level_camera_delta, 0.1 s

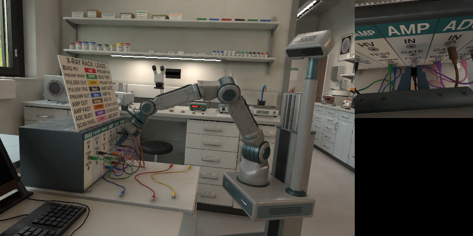R -254 300 1107, -60 80 8, 14 0 99, 12. Base. Camera 439, 1 15 99, 100 -6 0

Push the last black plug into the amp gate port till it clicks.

R496499500500500500489 B500500500
